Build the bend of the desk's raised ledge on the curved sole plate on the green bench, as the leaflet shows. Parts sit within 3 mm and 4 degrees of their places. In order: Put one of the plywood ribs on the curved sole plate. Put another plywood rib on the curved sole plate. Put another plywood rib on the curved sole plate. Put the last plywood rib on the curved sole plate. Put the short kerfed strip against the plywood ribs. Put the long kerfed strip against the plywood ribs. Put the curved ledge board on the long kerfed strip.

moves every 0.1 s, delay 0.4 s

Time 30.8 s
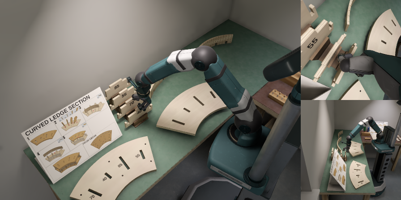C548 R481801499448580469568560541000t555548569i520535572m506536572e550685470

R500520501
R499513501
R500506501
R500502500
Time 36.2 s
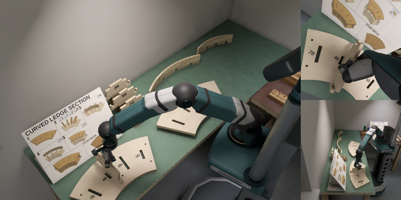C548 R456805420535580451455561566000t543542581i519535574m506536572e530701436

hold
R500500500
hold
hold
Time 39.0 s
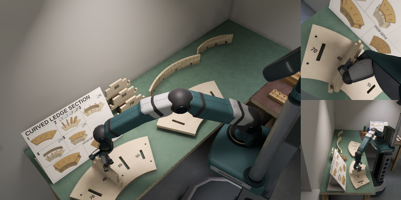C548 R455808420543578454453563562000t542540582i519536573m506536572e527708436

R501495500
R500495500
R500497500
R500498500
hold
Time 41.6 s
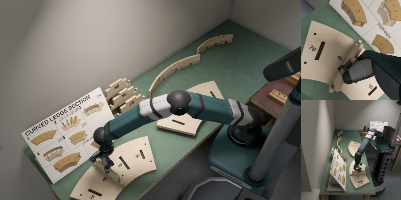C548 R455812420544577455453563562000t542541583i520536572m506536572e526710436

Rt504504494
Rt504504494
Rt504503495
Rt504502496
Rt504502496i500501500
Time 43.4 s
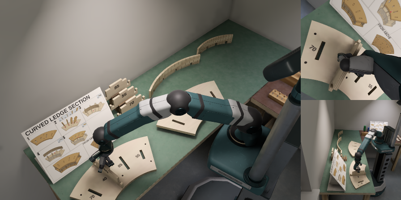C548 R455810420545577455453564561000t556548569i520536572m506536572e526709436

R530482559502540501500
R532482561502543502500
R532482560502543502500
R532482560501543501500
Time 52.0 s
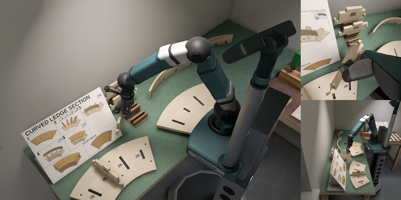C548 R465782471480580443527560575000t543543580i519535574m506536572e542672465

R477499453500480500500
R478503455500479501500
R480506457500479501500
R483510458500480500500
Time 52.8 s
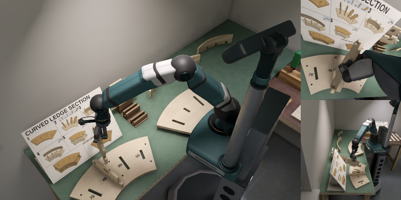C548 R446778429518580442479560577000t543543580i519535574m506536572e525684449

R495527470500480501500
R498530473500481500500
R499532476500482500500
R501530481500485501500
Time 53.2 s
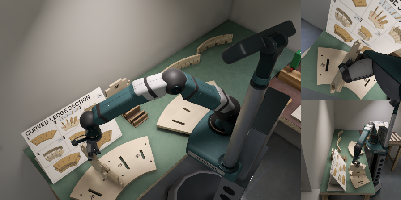C548 R441785416532579449461561569000t543543580i519535574m506536572e519692444

R502526487499488501500
R503519492500492501500
R502512496500496500500
R501506499
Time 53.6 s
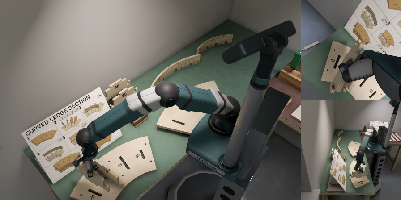C548 R441798404547579460442561554000t543543580i519536574m506536572e512704436

R500502500
R500500500500500501500
hold
hold
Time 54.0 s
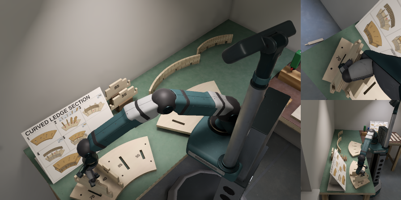C548 R442806401550579465437561548000t543543580i519535574m506536572e511707434

hold
R500500500500500500500
R500501499
R500503499500500499500
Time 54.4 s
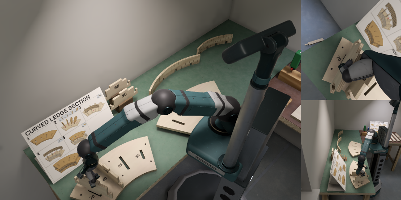C548 R442806401550579465436561547000t543543580i519535574m506536572e511707434

R501503498
R501504499500500499500
R500504499
R500504500
R500502501500500500500
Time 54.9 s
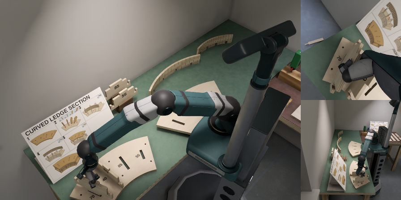C548 R442807400551579465437561548000t543543580i519536574m506536572e511708434

R501502501
R500503501
R500504500
R499505499
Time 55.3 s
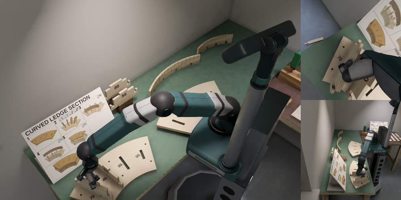C548 R442809400551579465437562548000t543543580i519535574m506536572e510709433

R500505498
R500506498
R500506499
R499504499
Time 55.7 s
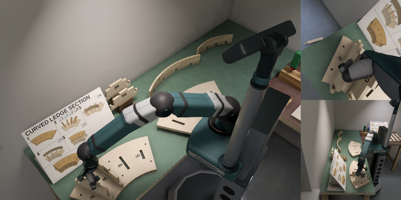C548 R442810400551579465437562548000t543543580i519535573m506536572e510710433

hold
R500500500
hold
Rt498502498
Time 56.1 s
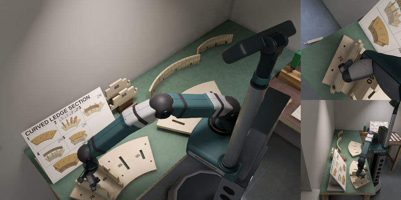C548 R441813399551579465438562548000t543543580i520535573m506536572e509712433

Rt504503495
hold
Rt504503495
Rt504502496
Rt504502496
Rt504501496
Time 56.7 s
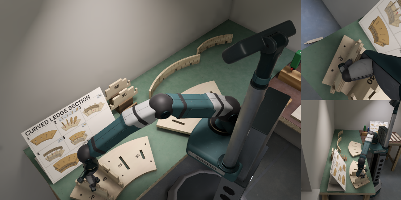C548 R442813399551579465437562548000t546544578i520535572m506536572e509712433

Rt504502496
Rt504502496
Rt502502497
hold
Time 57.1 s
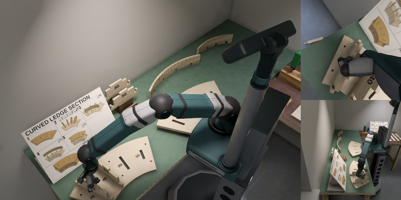C548 R441813399551579465437562548000t552547573i520535572m506536572e509712433

hold
R501494501
R501487502
R501476504500501500500
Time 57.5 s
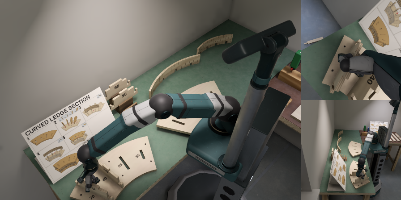C548 R441813399551579465437562548000t556549568i520535572m506536572e509712433

R502469509500504500500
R505468527500513500500
R510473546500522500500
R514477559500528500500
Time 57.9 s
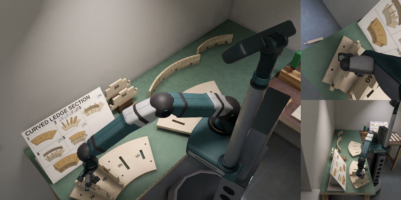C548 R442808400551579465438562548000t555549568i520535572m506536572e510709433

R517480562500529500500
R519483563500529500500
R520485564500530500500
R521487565500530500500
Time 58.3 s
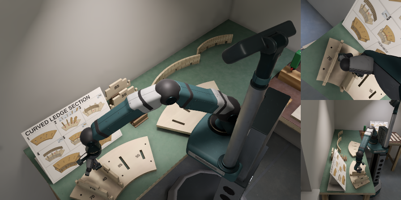C548 R445796416539579453452561563000t555550568i520535572m506536572e517695443

R522489565500529500500
R521491565500529500500
R520493565500530500500
R517495566500530500500
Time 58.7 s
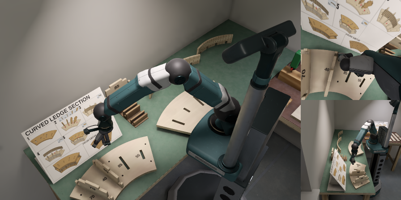C548 R452790441516580442482560578000t555550568i520535572m506536572e527682455

R515497565500529500500
R512499565500529500500
R509501565500530500500
R505502565500530500500
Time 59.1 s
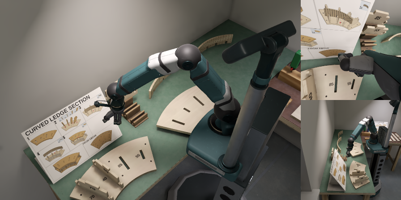C548 R459787467490580441514560579000t555549568i520535572m506536572e535676465

R501504562500529501500
R497505557500527501500
R495506550500524501500
R494507541500519500500
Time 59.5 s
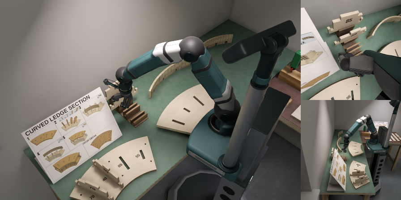C548 R463787494467580450545560566000t555550568i520535572m506536572e538676475

R494507531500515500500
R495506520500510500500
R497504511500506501500
R499502505
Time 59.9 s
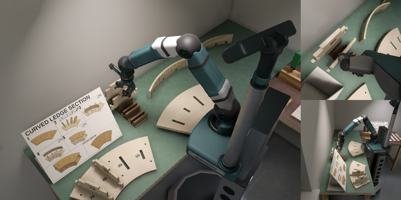C548 R461789515452580464564560548000t555550568i520535572m506536572e535681483

R500501502
R500501501500501500500
hold
R500500500500500500500
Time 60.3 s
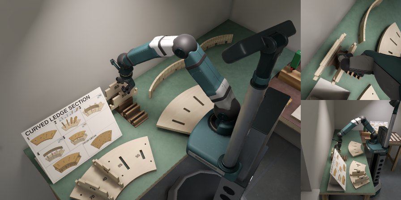C548 R459791521448580469568560541000t555549568i520535572m506536572e533683486

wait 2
R501506499
R501513498
R501521498
R500524499
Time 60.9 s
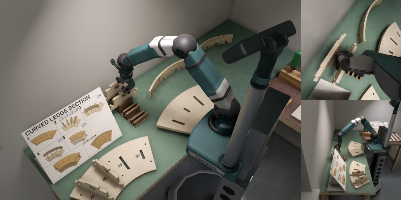C548 R459791522448580469569560541000t555550568i520535572m506536572e533683486

R500521500
R499514501
R499507501
hold
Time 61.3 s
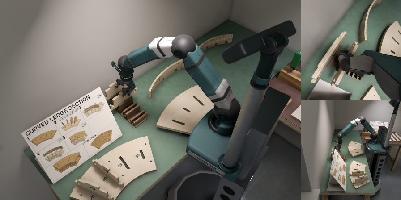C548 R459796521448580469569560541000t555550568i520535572m506536572e531685487

hold
hold
Rt496498504
hold
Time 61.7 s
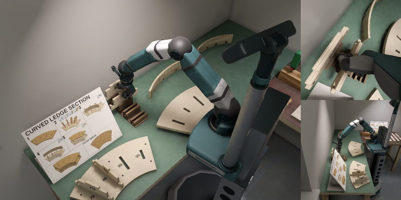C548 R459802521448580469569560541000t555549568i520535572m506536572e529688488

Rt496498504
Rt495499504
Rt495499504
Rt495499503
Rt495499503
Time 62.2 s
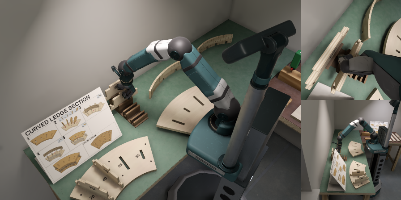C548 R459802521448580469569560541000t552548572i520535572m506536572e529688488

Rt494499502
Rt494500501
Rt494501500
Rt494502500
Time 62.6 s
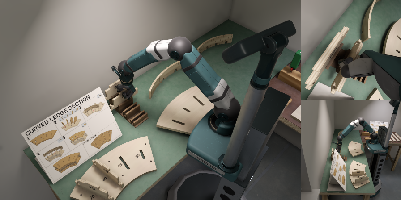C548 R459802521448580469569560541000t547546576i520535572m506536572e529688488

Rt494502499i500500501
R500499500
R500494500
R500487500
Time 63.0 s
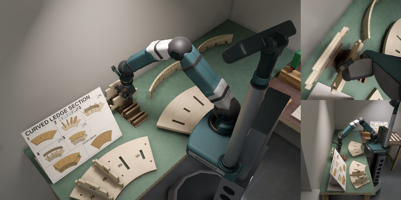C548 R459802521448580469569560541000t544544579i520535572m506536572e529688488

R500477501
R502471499500499500500
R512474491500493500500
R523483480500486500500
R529492470500482500500
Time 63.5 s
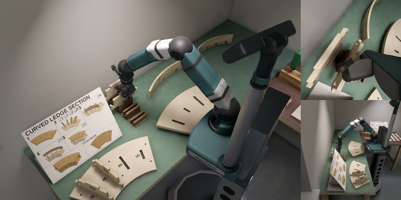C548 R459799521448580469569560541000t543544580i519535574m506536572e531686487

R529498465500480499500
R527503461499480499500
R525507458499480499500
R522509454500480499500
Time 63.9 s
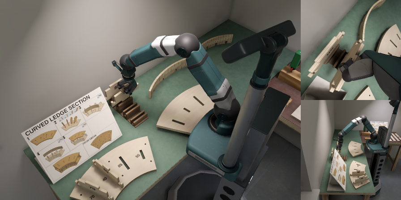C548 R465790516452580463563560549000t543544579i519535574m506536572e539678482

R520510452500480499500
R518511451500480499500
R517512450500480499500
R515512450500480499500
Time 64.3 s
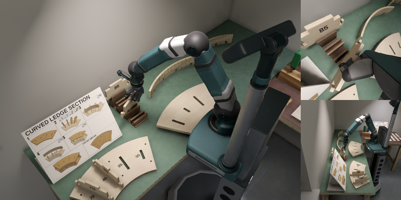C548 R477791499465580451547560565000t543544579i519535574m506536572e544672475

R514513450500480499500
R514512451500480499500
R513511453500480500500
R512510457500482500500
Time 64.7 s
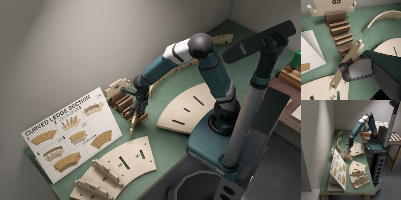C548 R484796478481580443528560575000t543544579i519535574m506536572e546670468

R511510462500483500500
R509508470500486500500
R507507478500489500500
R504506486500493499500
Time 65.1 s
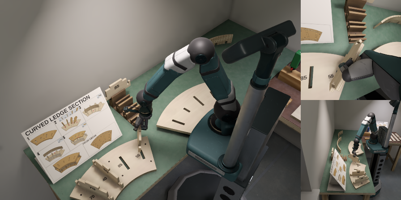C548 R490801458498580440506560580000t543544579i519535574m506536572e545670461

R502505492500496500500
R501503497500498500500
R501501499
hold
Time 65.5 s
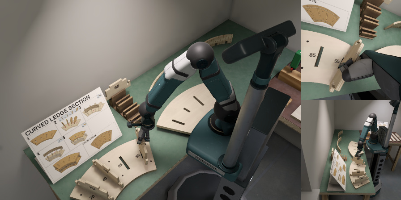C548 R494805446510580440491560579000t543544579i519535574m506536572e543671457

hold
hold
R500500500
R500501499500499499500
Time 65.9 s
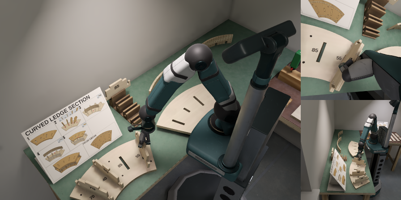C548 R495806444512580441489560579000t543544579i519535574m506536572e542672456

R499503499500498497500
R499503499500498497500
R500504499500499498500
R500504499
R501504500
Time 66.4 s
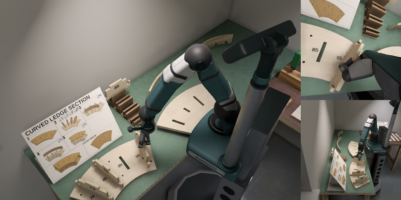C548 R495806444514579441489561579000t543544579i519535574m506536572e541672456

hold
R501502501
R501503500
R500505500
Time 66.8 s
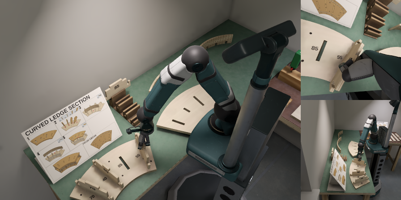C548 R495808444516579441490561579000t543544579i519535574m506536572e539674456

R499506499
R499506500500500500500
R499505500
R500505500
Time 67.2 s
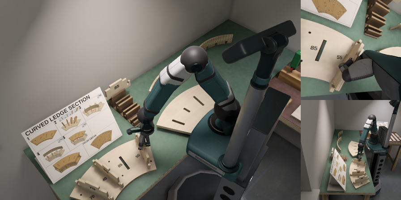C548 R495809444516579441490561579000t543544579i519535574m506536572e538674456

R500504500
hold
hold
R500500499t496502499
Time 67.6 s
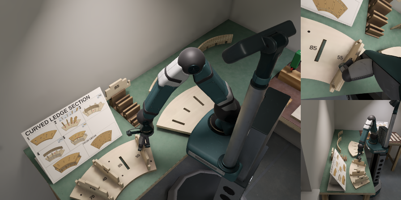C548 R495812444516579441490561579000t543544579i519535574m506536572e536675455

Rt499502497
Rt504503495
hold
Rt504502495
Rt504502496
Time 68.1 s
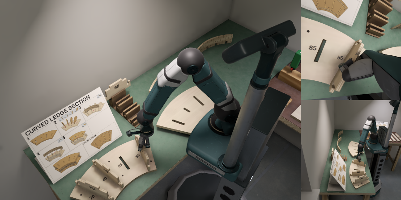C548 R495812444516579441490561579000t544544579i519535574m506536572e535676455

Rt504502496
Rt504502496
Rt504502496
Rt502501497
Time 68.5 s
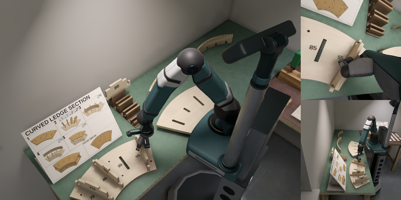C548 R495813444516579441490561579000t550547573i520535573m506536572e535676455

hold
hold
R501494500
R502487501
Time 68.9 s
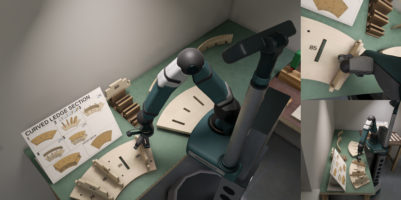C548 R495813444516579441490561579000t555549569i520535573m506536572e535676455

R501477503
R498471508500502500500
R489473525500509500500
R480480544500515500500
R473487557500520501500
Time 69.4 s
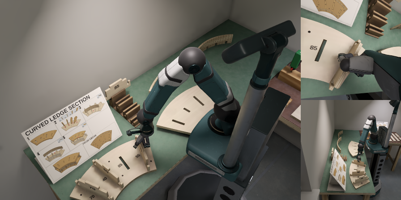C548 R495810444516579441490561579000t554549568i520535573m506536572e538674456

R471490559500522501500
R471491559501524501500
R471491558501524501500
R470491558501525502500
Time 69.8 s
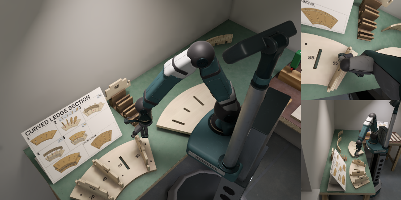C548 R491800453509579440499561580000t554549568i520535573m506536572e544671460

R469491558501525502500
R469491557501525502500
R469491557501525502500
R469489556501525502500
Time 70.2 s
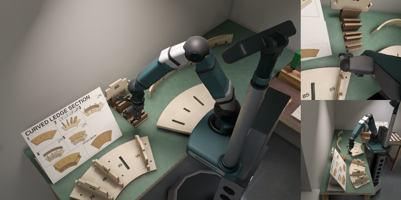C548 R477795481486580441526560576000t554549568i520535573m506536572e540674472

R470488555501524501500
R472489550501521501500
R476491545501518501500
R480493536501514501500
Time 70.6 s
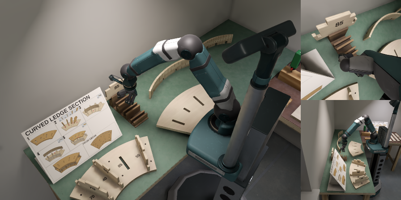C548 R464791505465580451550560563000t554549568i520535573m506536572e535680481

R485495528501511501500
R490498518501507501500
R494501510501504501500
R497501505
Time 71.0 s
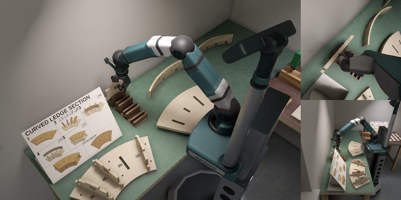C548 R452787525452580464565560547000t554549568i520535573m506536572e529688489

R499501502500501500500
hold
hold
hold
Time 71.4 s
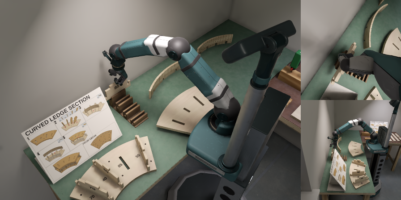C548 R448786532448580469568560541000t554549568i520535573m506536572e527691492

R501506499
R501513499
R501522499
R500525500
R500522500
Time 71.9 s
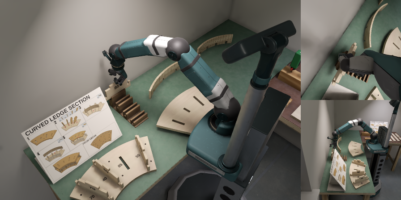C548 R448786533448580469569560541000t554549568i520535573m506536572e527691492

R499513501
R500506501
R500502501
hold
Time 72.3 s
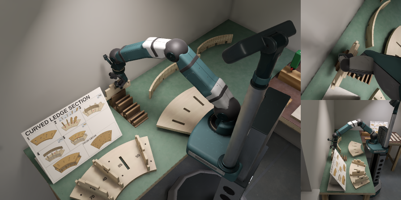C548 R449795532449580469569560541000t554549568i520535573m506536572e525695493

hold
Rt497499503
Rt496499504
Rt496499504
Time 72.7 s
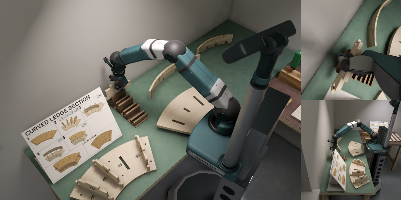C548 R448798533448580469569560541000t554549568i520535573m506536572e524696494

Rt495499504
Rt495499503
Rt495499503
Rt495499502
Rt494500502
